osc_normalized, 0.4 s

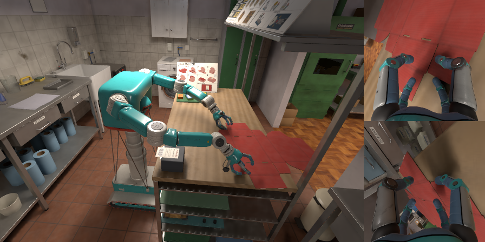R 753 -457 37, 73 -10 -67, -11 96 -27, 60, tips 0 -37 123, 36 0 123, 0 37 123, -36 0 123. L 706 -68 35, 66 -32 -68, -39 -92 5, 60, tips 0 37 123, 36 0 123, 0 -37 123, -35 0 123. Base. Camera 479 -1111 688, -7 85 -52, 100 10 3

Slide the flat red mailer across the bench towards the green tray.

[-0.226, 0.262, -0.006, -0.006, 0.035, -0.024, 0.04, 0.000, 0.000, 0.000, 0.000, 0.000, 0.000, 0.000, 0.000, 0.000, 0.000, 0.000, 0.000, -0.196, 0.266, -0.005, 0.012, 0.026, -0.025, 0.05, 0.000, 0.000, 0.000, 0.000, 0.000, 0.000, 0.000, 0.000, 0.000, -0.008, 0.000, 0.001, 0.000, 0.000, 0.000]
